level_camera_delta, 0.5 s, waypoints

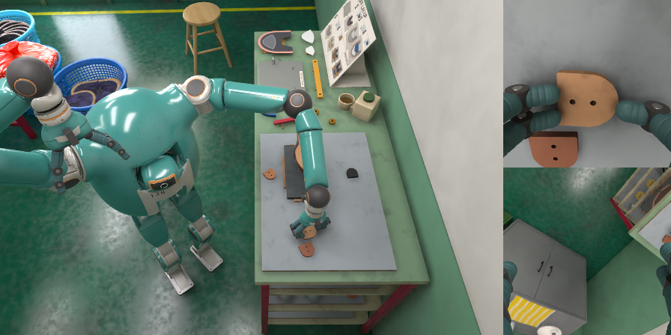R -366 653 470, 13 98 -15, 77 -1 64, 126, tips 0 -75 146, 12 74 147, -12 74 147. L 175 1207 581, -2 100 -1, 96 2 28, 44, tips 0 32 130, 12 -29 131, -12 -29 131. Base. Camera 1225, -2 81 58, 100 2 0

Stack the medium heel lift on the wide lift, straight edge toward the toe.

R501499500500500500500 L500494500499499500485t500493498i500506498m500506498 B500500500
